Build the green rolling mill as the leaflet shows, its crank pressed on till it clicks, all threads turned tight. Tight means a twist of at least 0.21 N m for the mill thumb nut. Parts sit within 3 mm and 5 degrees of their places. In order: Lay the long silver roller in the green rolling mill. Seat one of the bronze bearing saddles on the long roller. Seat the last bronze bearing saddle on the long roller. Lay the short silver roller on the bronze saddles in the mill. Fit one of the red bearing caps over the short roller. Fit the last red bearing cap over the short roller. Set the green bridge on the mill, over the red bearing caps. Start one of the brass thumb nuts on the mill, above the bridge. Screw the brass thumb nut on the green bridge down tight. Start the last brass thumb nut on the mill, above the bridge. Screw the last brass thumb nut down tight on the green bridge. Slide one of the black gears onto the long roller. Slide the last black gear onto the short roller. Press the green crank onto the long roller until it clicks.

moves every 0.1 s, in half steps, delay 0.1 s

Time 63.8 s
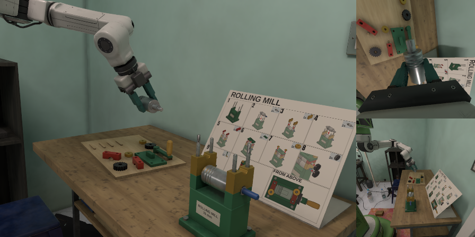C513 R483542477542584534568446549041e383471484

R561472399496498499500
R558476398491498504500e611494491
R558480396484498512500
R558482396480498521500
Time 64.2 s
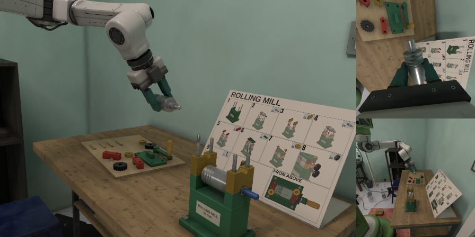C513 R497536453540587530568450553041e411471483

R555484394475498526500
R555484392473500526500e612506460
R553488393471500529500e610512450
R553490393473500528500e605514445
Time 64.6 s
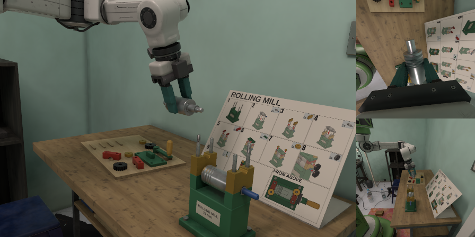C513 R509534431522597513575475561041e436474475

R555494392474498524500e599518438
R558500396481498518500e592516434
R557504400486500513500e585516429
R549520412e570518434
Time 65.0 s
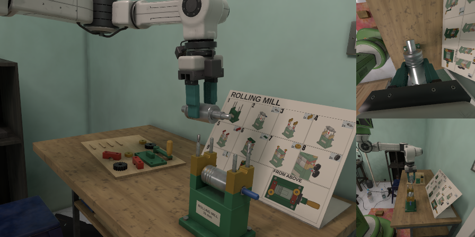C513 R521535409505600497577498564041e456478460

R540530430e554518444
R526544460e529522465
R511552485e511528483
R502548502e499526496
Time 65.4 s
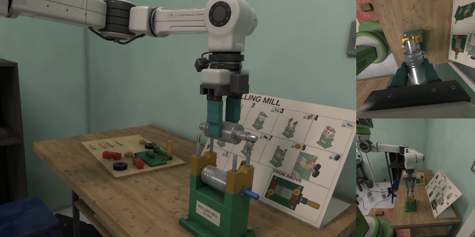C513 R528541396503600495577501564041e463481452

R498536500e498520498
R498516500e498510500
Re500502500
hold
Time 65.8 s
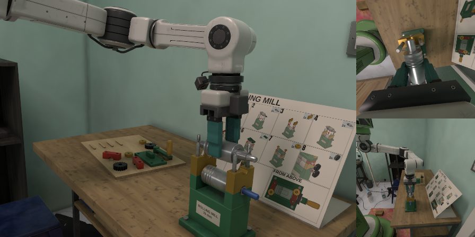C513 R529550396504600495577500564041e463486452

R500494500
hold
hold
hold
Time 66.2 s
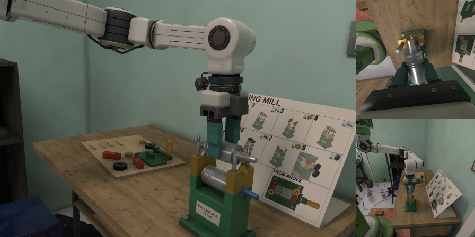C513 R529550396504600495577500564041e463486452

R500502500
R500512500
R500514500
R500510500
R498504502
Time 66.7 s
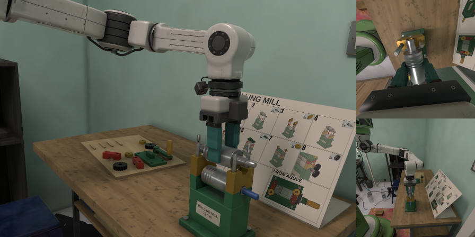C513 R529554396504600495577500564041e463488451

hold
R497494505
R496496503502498500500
R498500502504498501500
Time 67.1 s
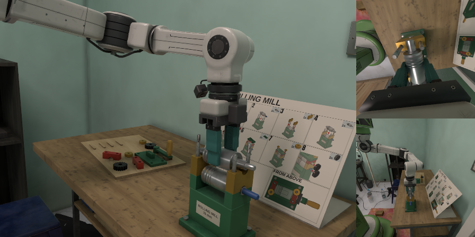C513 R528555397504600495577500564041e462489452

R500502500505500505500
R500502498505500505500
R502502498505500505500e512494487
R502500498e509492492
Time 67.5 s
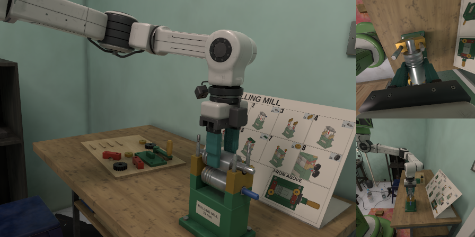C513 R528556397502600498576500564041e464489450

R502500498e504496497
hold
hold
R500492500498500498500
R500484498497500496500
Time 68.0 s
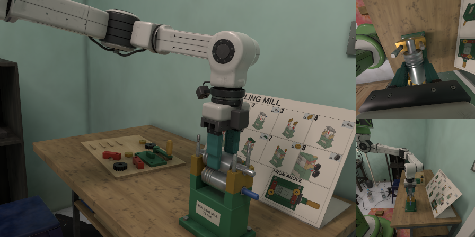C513 R529556397500600500576500564041e465488449

R502474498495500495500
R502470498495500495500
R502470500495500495500
R500474500495500497500
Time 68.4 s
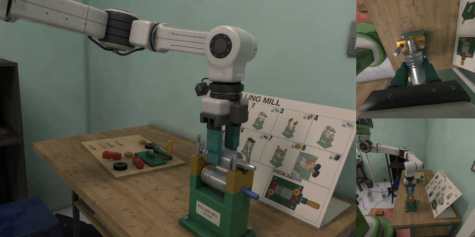C513 R529553396503600497577500564041e464487451

R500482500
hold
hold
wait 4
R500502498
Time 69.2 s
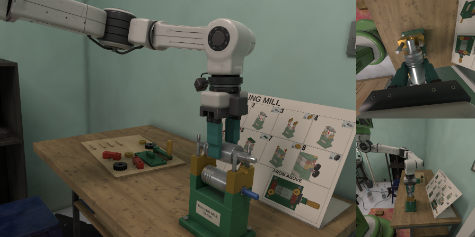C513 R529551397504600495577500564041e463487452

R502510498
R500512498
R500508500
R498502502
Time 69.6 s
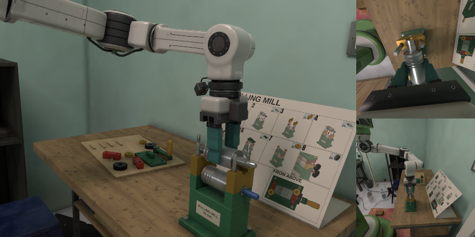C513 R529554396504600495577500564041e463489451

R497498505
Re499490504
R496496503502500500500
R498498500505500503500
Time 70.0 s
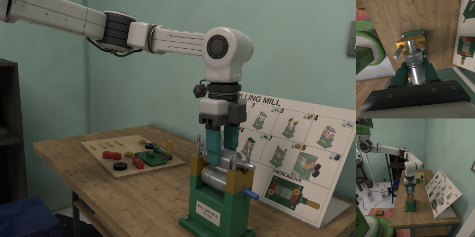C513 R528554397504600495577500564041e462488452

R500502500507500505500
R502502498505500505500
R502502498505500503500
R502500498
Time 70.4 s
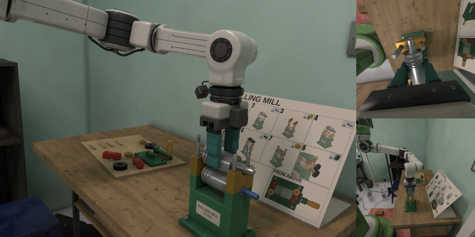C513 R528556397501600499577500564041e465488449

R502498500
R500498500
hold
hold
R500494500
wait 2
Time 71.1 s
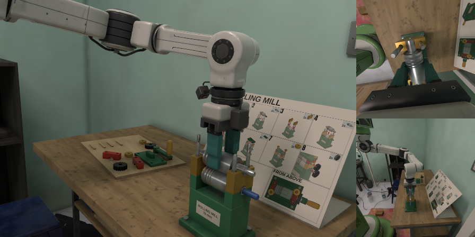C513 R529556397501600500577499564041e465488449

hold
R500500498500500500510
R500502500500500500508
hold
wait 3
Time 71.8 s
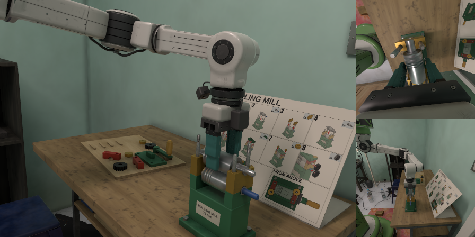C513 R529557397501600500577499564049e465488449

hold
hold
R500484498
R500468498
R500448500
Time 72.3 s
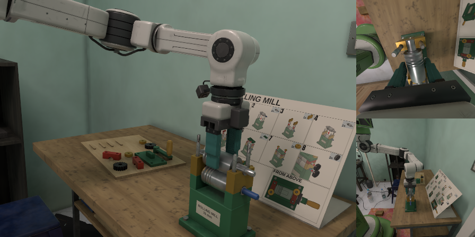C513 R529554397501600500577499564049e465486449

R500438500
R498428502e500458508
R494428509e495456513
R480438531502502498500e474462534
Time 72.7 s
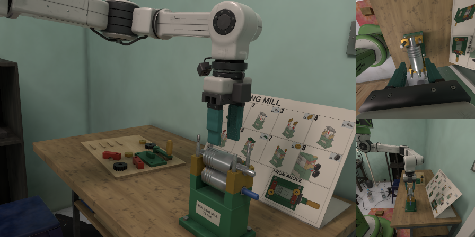C513 R528541397501600500577499564049e465481450

R465456556502502491500e452474555
R456474581505504474500e415486583
R450490594507506458486e385494596
R450502594511506447500e363504596
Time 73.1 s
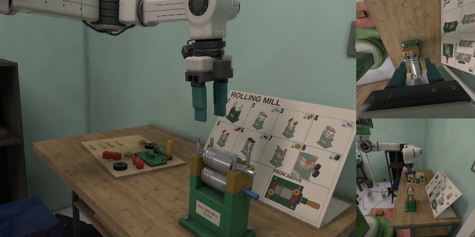C513 R521533410514599503577487562049e455475461

R452510592513508444500e354514582
R450516592517508454500e356520565
R441526598522508467500e365516547
R437538601526506486500e390502531
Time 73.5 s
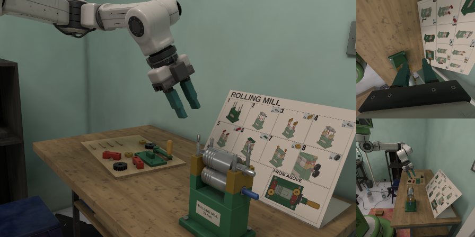C513 R510536430548587511570454555035e425477479

R434546602528504504500e418486519
R433554598529500522500
R434558594529498533500
R440558582526496546500
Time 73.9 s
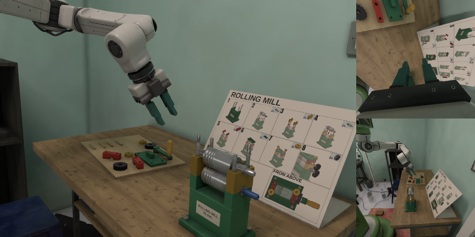C513 R496546451544586528574448543035e407476484

R445554569522494555500
R451552557520492557500e569482488
R453556551518492557500
R455564550519492559500
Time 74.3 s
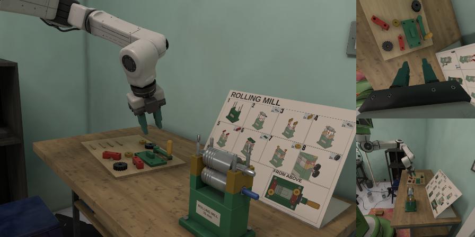C513 R485558466509590543588473540035e414472482

R457574546516492556500
R467580536512494538500
R479582525508498521500e535552480
R490566512e521540485
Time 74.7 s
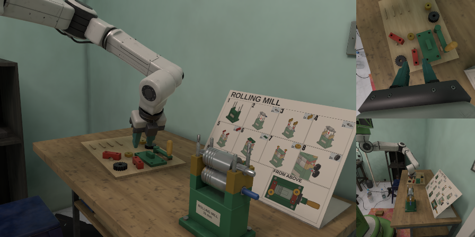C513 R477574475477583551590499543035e428479478

R497544505
R500522500
hold
hold
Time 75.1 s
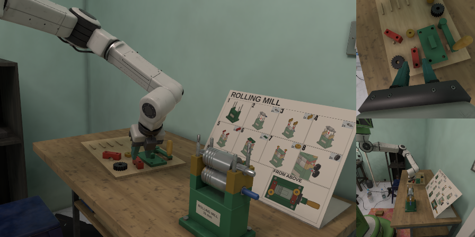C513 R476583476476582552591500542035e431486476

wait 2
R500508500
R502516500
R502526500
R502530498500500500465
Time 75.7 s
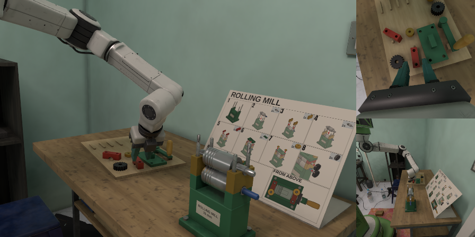C513 R476585476476582552591500542035e431488475

R500528498
R500520500
hold
R500502500
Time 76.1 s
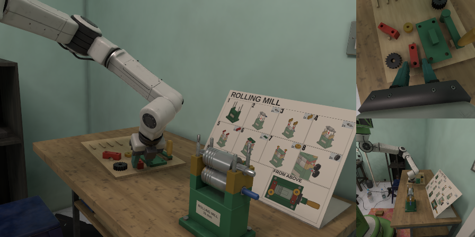C513 R476590475476582552591500543034e432491474

hold
hold
hold
hold
R500484500
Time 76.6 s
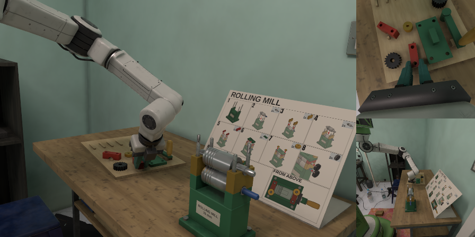C513 R476590475476582552591500542020e432492474

R500466500
R502442498e496458511
R502426491e498448511
R510410480495508497500e489434515
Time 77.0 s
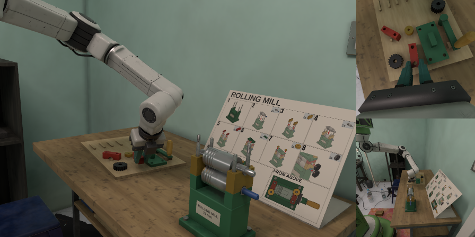C513 R476584475476582552591500542020e431487475

R519402463490516492500e479430517
R527402445483526485500e469434517
R534410429479534480500
R542420418478542474500e466450511
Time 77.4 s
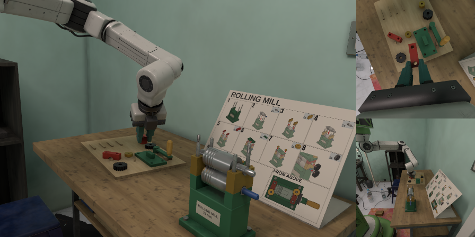C513 R480564468487587548595497532020e427473479

R546428409479546470500e469458509
R547434404484550473500e484468503
R549440402491550477500e505474497
R550450398500550482500e534478487
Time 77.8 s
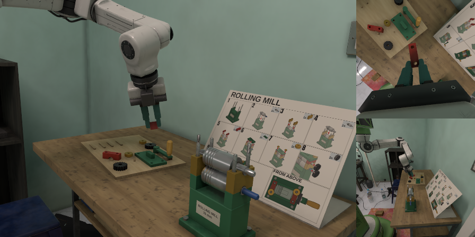C513 R490547447522592533598478497020e422463480

R548452396507550484500e558476474
R547454394514548487500e571474469
R547460394516546490500e582476460
R545466394522542495500e598472443
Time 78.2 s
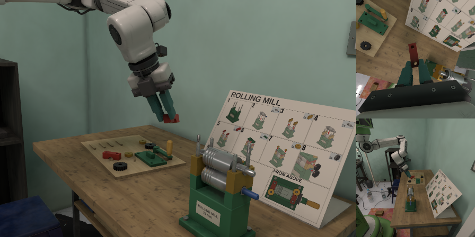C513 R501538425542587527587470462020e436458473

R545472394525538503500e612470421
R543476395531534510500e617472406
R543482395532528514500e614480392
R541490395528524515500e602488384
